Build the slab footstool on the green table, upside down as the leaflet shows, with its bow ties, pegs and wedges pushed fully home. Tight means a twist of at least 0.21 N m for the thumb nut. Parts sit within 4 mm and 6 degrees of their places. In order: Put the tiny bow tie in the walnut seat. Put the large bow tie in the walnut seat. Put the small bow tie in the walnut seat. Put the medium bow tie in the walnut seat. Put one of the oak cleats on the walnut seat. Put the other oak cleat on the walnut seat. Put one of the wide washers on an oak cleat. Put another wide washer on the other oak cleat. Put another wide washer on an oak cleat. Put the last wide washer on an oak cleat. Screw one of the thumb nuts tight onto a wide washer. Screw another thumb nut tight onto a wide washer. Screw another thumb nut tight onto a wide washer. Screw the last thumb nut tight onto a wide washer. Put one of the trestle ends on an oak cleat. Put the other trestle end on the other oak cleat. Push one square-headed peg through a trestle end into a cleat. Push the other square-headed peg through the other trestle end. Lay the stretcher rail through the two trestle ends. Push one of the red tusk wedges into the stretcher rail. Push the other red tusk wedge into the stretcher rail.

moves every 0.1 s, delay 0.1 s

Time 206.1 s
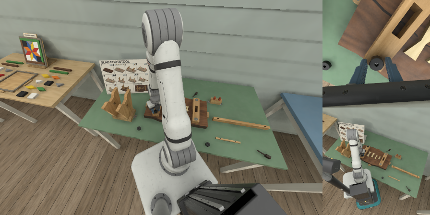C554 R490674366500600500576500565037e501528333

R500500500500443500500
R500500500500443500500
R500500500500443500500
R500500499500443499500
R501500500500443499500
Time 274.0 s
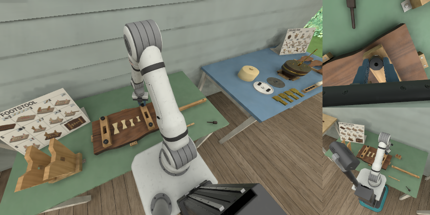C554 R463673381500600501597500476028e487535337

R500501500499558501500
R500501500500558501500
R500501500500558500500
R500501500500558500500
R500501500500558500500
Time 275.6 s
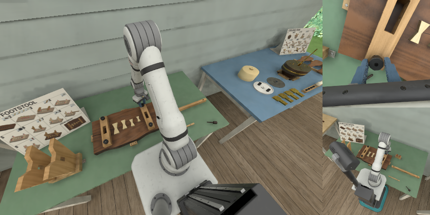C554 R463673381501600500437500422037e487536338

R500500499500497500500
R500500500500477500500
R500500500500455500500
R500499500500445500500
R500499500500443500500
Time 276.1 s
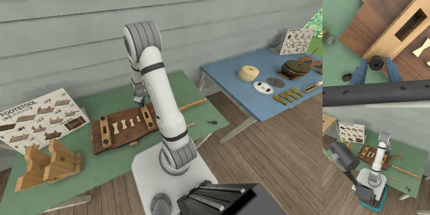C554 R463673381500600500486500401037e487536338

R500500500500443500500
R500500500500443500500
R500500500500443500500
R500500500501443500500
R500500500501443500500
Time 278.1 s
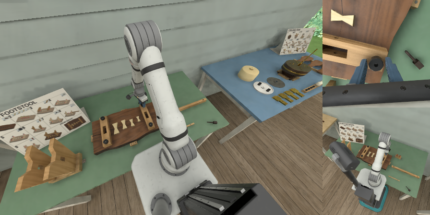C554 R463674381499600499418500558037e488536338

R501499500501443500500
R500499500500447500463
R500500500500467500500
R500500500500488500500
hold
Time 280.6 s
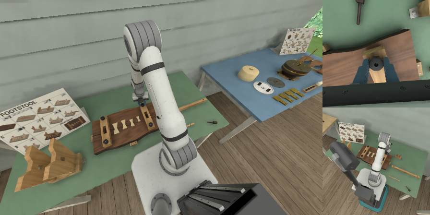C554 R463674381500600501600500495029e487535338

R500500500499557501500
R500500500500557501500
R500500500500557501500
R500500500500557501500
R500500500500557500500
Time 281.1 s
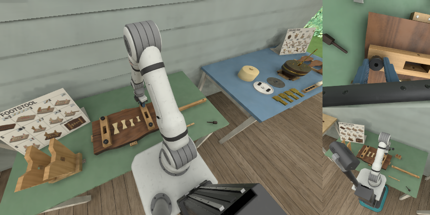C554 R463674381500600500545500411029e487536338

R500500500500557500500
R500500500500557501500
R500500500500557500500
R500500500500554500500
R500500500500534500500
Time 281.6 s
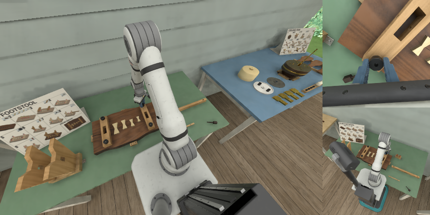C554 R463674381500600499446500416029e487536338

R500500500500512500500
hold
hold
R500500500500500500510
R500500500500500500508
hold
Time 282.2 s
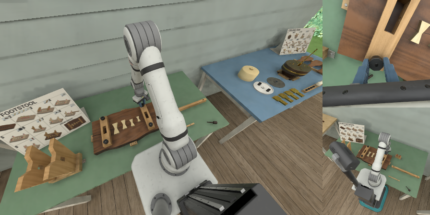C554 R463674381500600499437500422036e487536338

hold
R500499500500488500500
R500499500500465500500
R500500500500449500500
R500500500500444500500
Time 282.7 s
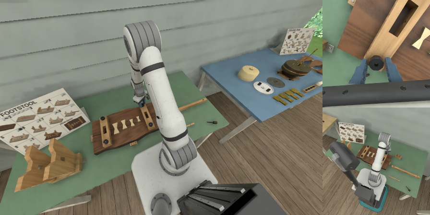C554 R463674381500600500466500406037e487536338

R500500500500443500500
R500500500501443500500
R500500499501443500500
R500499500500443500500
R500499500500443500500
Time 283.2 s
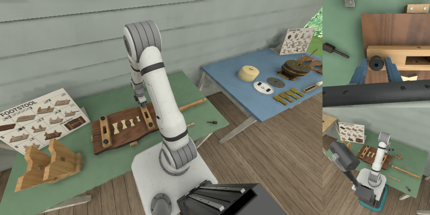C554 R463674381500600500565500424037e487535338

R500500500500443500500
R500500500500443500500
R500500500500443500500
R500500500501443500500
R500500500501443500500
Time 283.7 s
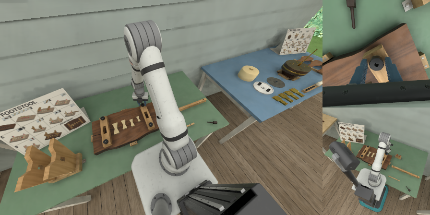C554 R463674381499600500598501519037e487536338

R500499500501443500500
R500500500500443499500
R500500500500443499500
R500500500500443500500
R501500500501443500500
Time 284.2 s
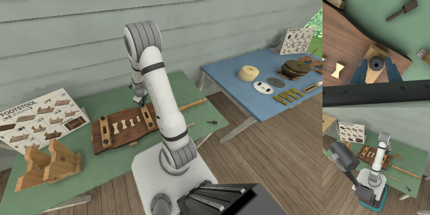C554 R463674381499600499531501595037e488536338

R501500499501443500500
R500499499500443500500
R500499500500443500500
R500500500501443500500
R500500500501443500500
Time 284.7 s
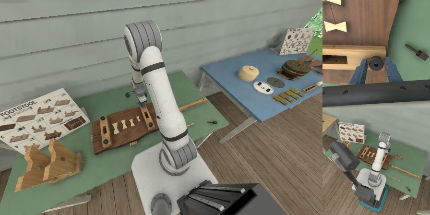C554 R463674381499600499433500574037e487536338

R500500500500443500500
R500500500500443500500
R500500500501455500463
R500499500501478500500
hold
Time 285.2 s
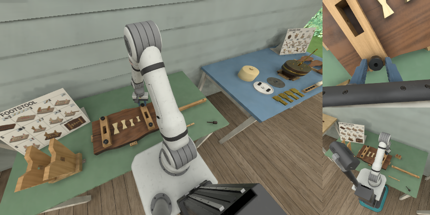C554 R463674381500600499400499491033e487536338

R500500500500500500500
hold
hold
R500500500500513500500
R500500500500535500500
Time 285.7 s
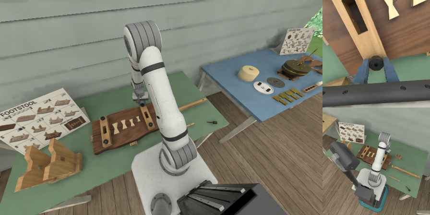C554 R463674381500600499400500497028e487536338

R500500500499551500500
R500500500499556500500
R500500500500557500500
R500500500500557500500
R500500500499557500500
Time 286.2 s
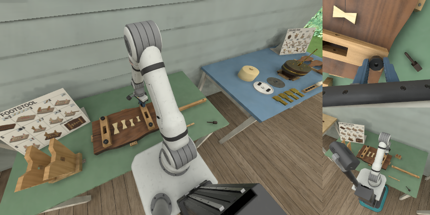C554 R463674381499600499443500582028e487536338

R500500500499557500500
R500500500500557501500
R500500500500557501500
R500500500499557500500
R500500500499557500500
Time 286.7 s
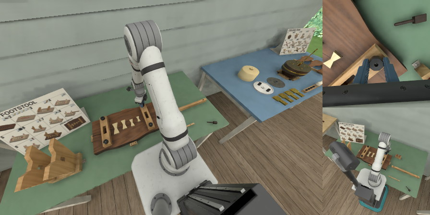C554 R463674381499600500544500590028e487536338

R500500500499557501500
R500500500499558501500
R500500500500558501500
R500500500500557501500
R500500500500557501500
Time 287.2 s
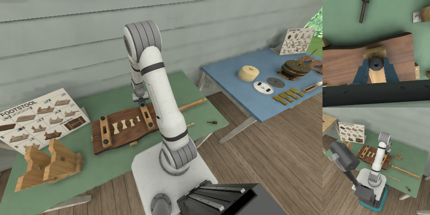C554 R463674381500600501600500506028e487536338

R500500500500557501500
R500500500500557501500
R500500500500557501500
R500500500500557501500
R500500500500557501500
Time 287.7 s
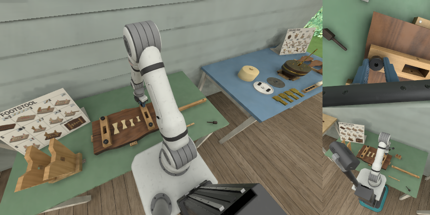C554 R463674381501600500554500416028e487536338

R500500500500557501500
R500500500500557501500
R500500500500557501500
R500500500500557500500
R500500500500545500500
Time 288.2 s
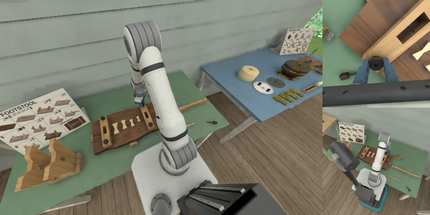C554 R463674381500600500453500412028e487536338

R500500500500522500500
hold
hold
R500500500500500500510
R500500500500500500509
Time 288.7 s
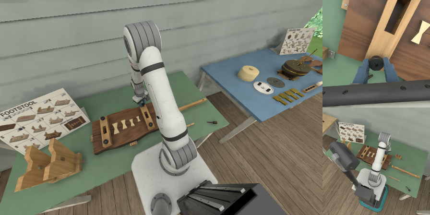C554 R463674381500600500437500422031e487536338

hold
hold
R500499500500496500500
R500499500500477500500
R500500500500456500500
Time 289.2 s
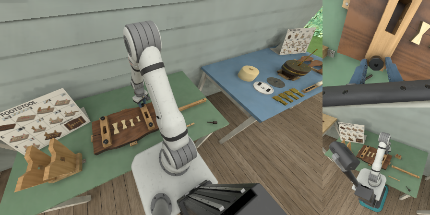C554 R463674381500600500448500414037e487536338

R500500500500445500500
R500500500500443500500
R500500500500443500500
R500500499500443500500
R500500500501443500500
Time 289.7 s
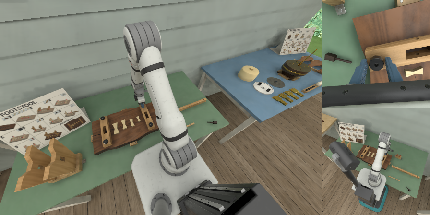C554 R463674381500600500548500412037e487536338

R500499500501443500500
R500499500500443500500
R500500500500443500500
R500500500500443500500
R500500500501443500500
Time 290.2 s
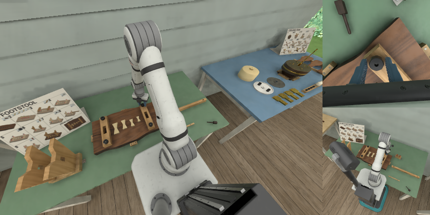C554 R463674381499600500600501498037e487536338

R500500500501443500500
R500500500500443499500
R500500500500443499500
R500500500501443500500
R500499499501443500500
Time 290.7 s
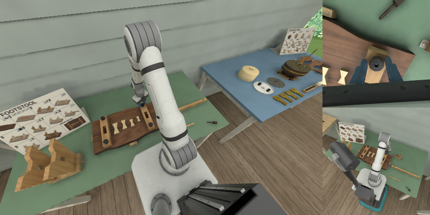C554 R463674381499600500551501586037e487536338

R500499500500443500500
R500500500500443500500
R501500500500443500500
R501500499501443500500
R500500500501443500500
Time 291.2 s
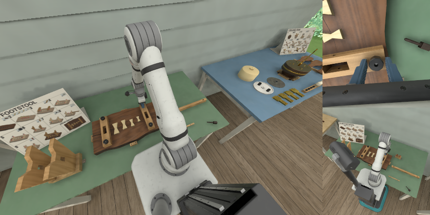C554 R463674381499600499450500586037e487536338

R500500500501443500500
R500500500500443500500
R500499500500443499500
R500499500501447500463
R500500500501466500500
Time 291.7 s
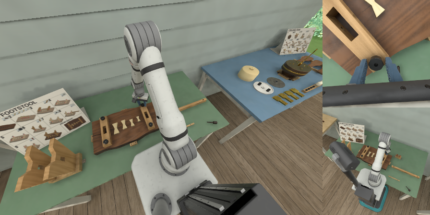C554 R463674381500600499400500501037e487536338

hold
R500500500500498500500
hold
hold
R500500500500504500500
R500500500500524500500
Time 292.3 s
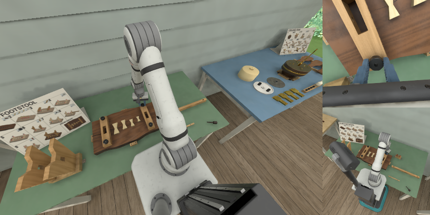C554 R463674381500600499401500490029e487536338

R500500500499545500500
R500500500499555501500
R499500500500557501500
R499500500500557500500
R499500500500557500500
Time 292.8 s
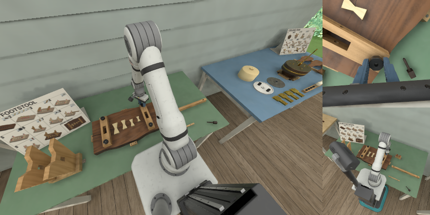C554 R463674381500600499428500569029e487536338

R499500500500557501500
R499500500500557501500
R499500500500557501500
R499500500500557501500
R499500500499557501500
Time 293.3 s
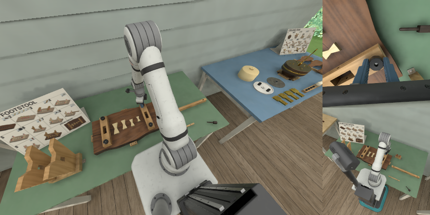C554 R463674381499600500524500597029e487536338

R499500500499557501500
R499500500499557501500
R499500500499557501500
R499500500499557501500
R500500500499557501500
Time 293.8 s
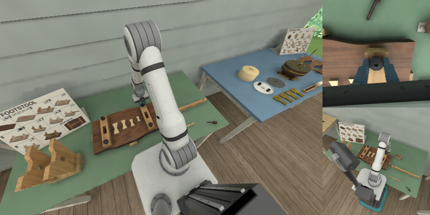C554 R463674381500600500596500527029e487536338

R500500500500557501500
R500500500500558501500
R500500500500557501500
R500500500500557501500
R500500500500557501500
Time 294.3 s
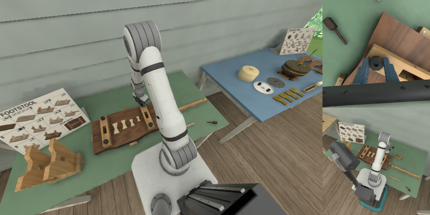C554 R463674381501600500571500429029e487536338

R500500500500557501500
R500500500500557501500
R500500500500557501500
R500500500500557500500
R500500500500553500500
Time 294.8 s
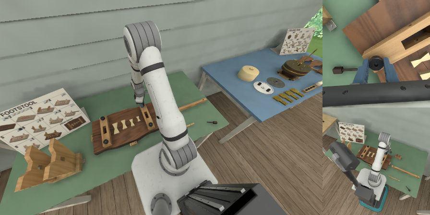C554 R463674381500600500473500404029e487536338

R500500500500534500500
hold
R500500500500502500500
hold
hold
R500500500500500500510
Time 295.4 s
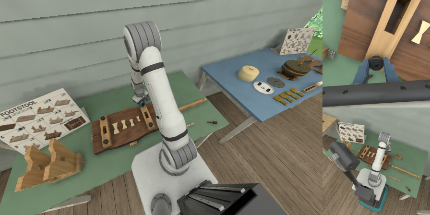C554 R463674381500600500437500422029e487536338

R500500500500500500508
hold
hold
R500500500500496500500
R500500500500476500500
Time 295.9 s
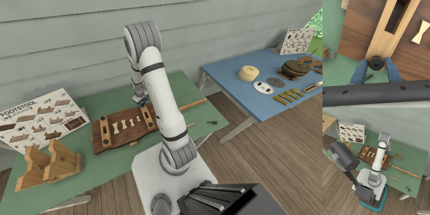C554 R463674381500600500439500421037e487536338

R500500500500454500500
R500499499500443500500
R500499499500441500500
R500500500500441500500
R500500500501441500500
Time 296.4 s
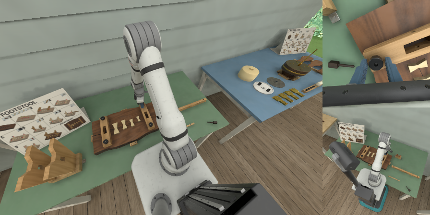C554 R463674381500600500531500405037e487536338

R500500500501441500500
R500499500500441500500
R500500501500442500500
R500500501500442500500
R500500500501441500500
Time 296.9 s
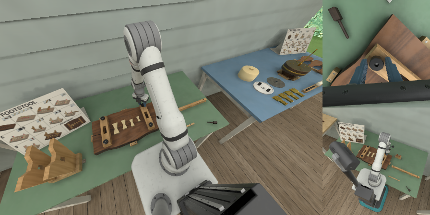C554 R463674381499600500599501484037e487536338

R500499499501441500500
R500500499500441499500
R500500500500441499500
R500500500500441500500
R500499500501441500500
